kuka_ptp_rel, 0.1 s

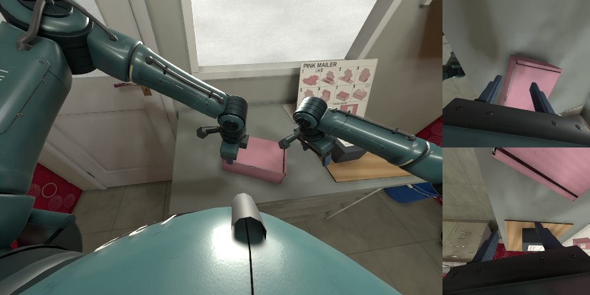R joints 69 42 -76 104 53 -115 115, 467 -274 132, 10 -49 -86, 88 45 -15, 76. L joints 110 13 -121 107 86 -59 -4, 436 14 135, 26 -3 -97, 96 -13 26, 60. Torso joints 429. Base. Head 7 49. Camera 107 10 534, 66 9 -75, 13 -99 0

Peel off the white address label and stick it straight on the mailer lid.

R: PTP_REL {A1 1.55, A2 -0.57, A3 -0.68, A4 -3.92, A5 3.41, A6 0.08, A7 0.25}
L: PTP_REL {A1 0.05, A2 0.01, A3 0.04, A4 0.01, A5 0.07, A6 -0.04, A7 -0.04}
